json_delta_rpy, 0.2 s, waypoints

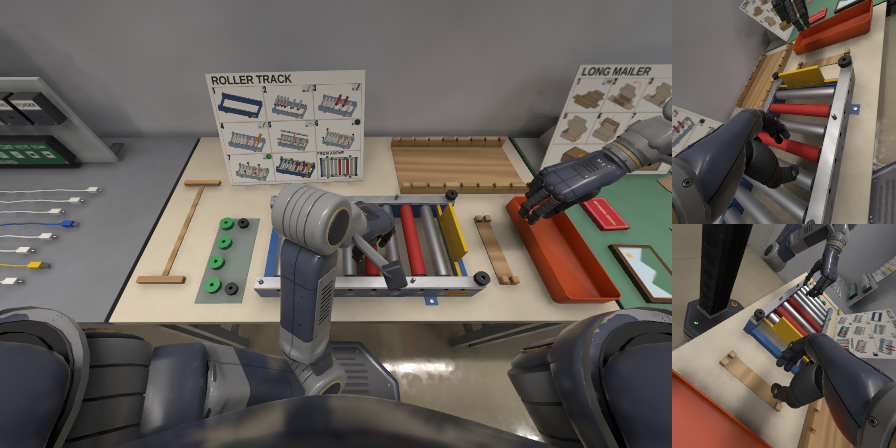R 397 -433 152, 0 0 -100, -18 98 0, 26, tips 15 26 125, 24 67 125, 6 68 125, -10 41 66, -21 40 59. L 323 -69 139, 0 -1 -100, -70 71 -1, 42, tips 15 -18 124, 24 -75 125, 6 -75 125, -10 -40 66, -21 -39 59. Base. Head 0 56. Camera 104 -2 555, 56 0 -83, 0 -100 0

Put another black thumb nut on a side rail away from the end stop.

{"right": {"position": {"x": -1.0, "y": -0.9, "z": 0.0}, "thumb": {"thumb_x": 0.1, "thumb_y": 0.0, "thumb_z": 0.0}, "ring": {"ring_x": 0.0, "ring_y": 0.0, "ring_z": 0.1}, "little": {"little_x": -0.6, "little_y": 0.1, "little_z": -0.6}}, "left": {"position": {"x": 5.6, "y": 41.9, "z": -1.5}, "rotation": {"roll": 0.3, "pitch": 0.1, "yaw": 0.8}, "thumb": {"thumb_x": 0.2, "thumb_y": 0.4, "thumb_z": 0.0}, "index": {"index_x": 0.0, "index_y": 0.6, "index_z": 0.0}, "middle": {"middle_x": 0.0, "middle_y": 0.1, "middle_z": 0.0}, "ring": {"ring_x": 0.0, "ring_y": 0.0, "ring_z": -0.4}, "little": {"little_x": 0.2, "little_y": 0.0, "little_z": 0.0}}, "base": {"forward": 0.1, "left": -0.1, "turn_left": 0.0}, "head": {"pan": 0.1, "tilt": 0.0}}
